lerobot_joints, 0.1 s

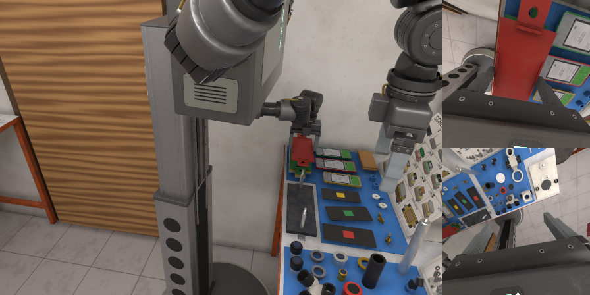R joints 133 34 -123 138 -60 19 -171, 380 -240 480, 0 0 -100, 0 -100 0, 110. L joints -21 3 18 116 54 -101 30, 216 429 91, 0 1 -100, 99 15 0, 87. Torso joints 929. Base. Camera 267 -738 775, -28 80 -53, 94 34 1
{"right_j1.pos": 133.1, "right_j2.pos": 34.4, "right_j3.pos": -123.2, "right_j4.pos": 138.4, "right_j5.pos": -60.1, "right_j6.pos": 18.5, "right_j7.pos": -171.5, "right_grip.pos": 100, "left_j1.pos": -21.1, "left_j2.pos": 3.4, "left_j3.pos": 17.6, "left_j4.pos": 115.8, "left_j5.pos": 53.8, "left_j6.pos": -100.6, "left_j7.pos": 30.3, "left_grip.pos": 79, "t1.pos": 929.2, "forward.pos": 0.0, "left.pos": 0.0, "turn_left.pos": 0.0}

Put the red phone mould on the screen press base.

{"right_j1.pos": 133.0, "right_j2.pos": 34.6, "right_j3.pos": -123.4, "right_j4.pos": 138.1, "right_j5.pos": -60.2, "right_j6.pos": 18.5, "right_j7.pos": -171.9, "right_grip.pos": 100, "left_j1.pos": -25.2, "left_j2.pos": 9.2, "left_j3.pos": 5.4, "left_j4.pos": 123.7, "left_j5.pos": 49.5, "left_j6.pos": -103.5, "left_j7.pos": 49.1, "left_grip.pos": 71, "t1.pos": 929.1, "forward.pos": 0.2, "left.pos": 0.0, "turn_left.pos": 0.0}
